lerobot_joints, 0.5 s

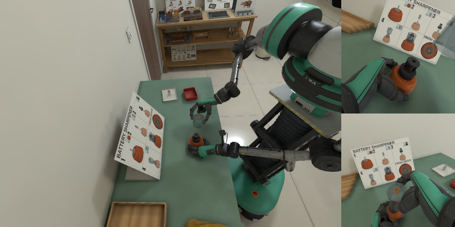R joints -14 54 -27 133 -17 -64 132, 402 -212 197, 57 41 -71, 59 -81 1, 51, tips 15 12 125, 24 77 125, 6 79 125, -10 42 56, -22 42 51. L joints 11 -3 -45 60 0 -7 75, 428 -173 22, 8 -82 -57, -100 -10 1, 80, tips 15 2 125, 24 -92 125, 6 -94 125, -10 -43 56, -22 -41 51. Torso joints 398. Base. Camera 666 231 860, -17 -63 -76, -92 37 -10
{"right_j1.pos": -14.3, "right_j2.pos": 53.6, "right_j3.pos": -27.0, "right_j4.pos": 133.4, "right_j5.pos": -17.3, "right_j6.pos": -64.1, "right_j7.pos": 131.8, "right_grip.pos": 53, "right_thumb_x.pos": 14.9, "right_thumb_y.pos": 12.3, "right_thumb_z.pos": 124.6, "right_index_x.pos": 23.6, "right_index_y.pos": 76.9, "right_index_z.pos": 125.4, "right_middle_x.pos": 5.6, "right_middle_y.pos": 78.6, "right_middle_z.pos": 125.4, "right_ring_x.pos": -9.9, "right_ring_y.pos": 42.1, "right_ring_z.pos": 56.1, "right_little_x.pos": -21.9, "right_little_y.pos": 42.0, "right_little_z.pos": 50.8, "left_j1.pos": 11.4, "left_j2.pos": -2.8, "left_j3.pos": -45.3, "left_j4.pos": 60.5, "left_j5.pos": -0.4, "left_j6.pos": -7.5, "left_j7.pos": 74.5, "left_grip.pos": 83, "left_thumb_x.pos": 15.3, "left_thumb_y.pos": 1.8, "left_thumb_z.pos": 124.5, "left_index_x.pos": 24.3, "left_index_y.pos": -91.6, "left_index_z.pos": 125.3, "left_middle_x.pos": 5.9, "left_middle_y.pos": -93.8, "left_middle_z.pos": 125.3, "left_ring_x.pos": -9.9, "left_ring_y.pos": -42.8, "left_ring_z.pos": 56.0, "left_little_x.pos": -21.8, "left_little_y.pos": -41.3, "left_little_z.pos": 50.9, "t1.pos": 397.6, "forward.pos": 0.0, "left.pos": 0.0, "turn_left.pos": 0.0}

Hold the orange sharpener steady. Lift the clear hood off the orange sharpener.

{"right_j1.pos": -28.8, "right_j2.pos": 54.2, "right_j3.pos": -24.2, "right_j4.pos": 126.6, "right_j5.pos": -32.6, "right_j6.pos": -61.7, "right_j7.pos": 150.4, "right_grip.pos": 37, "right_thumb_x.pos": 17.4, "right_thumb_y.pos": 49.1, "right_thumb_z.pos": 115.5, "right_index_x.pos": 21.8, "right_index_y.pos": 57.5, "right_index_z.pos": 121.3, "right_middle_x.pos": 5.4, "right_middle_y.pos": 59.2, "right_middle_z.pos": 120.0, "right_ring_x.pos": -10.4, "right_ring_y.pos": 41.5, "right_ring_z.pos": 56.8, "right_little_x.pos": -21.5, "right_little_y.pos": 42.1, "right_little_z.pos": 50.7, "left_j1.pos": 11.5, "left_j2.pos": -2.9, "left_j3.pos": -45.2, "left_j4.pos": 60.1, "left_j5.pos": -0.5, "left_j6.pos": -7.2, "left_j7.pos": 74.5, "left_grip.pos": 67, "left_thumb_x.pos": 17.2, "left_thumb_y.pos": -38.0, "left_thumb_z.pos": 121.2, "left_index_x.pos": 22.0, "left_index_y.pos": -71.1, "left_index_z.pos": 125.2, "left_middle_x.pos": 5.8, "left_middle_y.pos": -75.6, "left_middle_z.pos": 123.3, "left_ring_x.pos": -10.0, "left_ring_y.pos": -43.1, "left_ring_z.pos": 55.9, "left_little_x.pos": -21.1, "left_little_y.pos": -40.5, "left_little_z.pos": 51.6, "t1.pos": 398.1, "forward.pos": 0.0, "left.pos": -0.1, "turn_left.pos": 0.0}
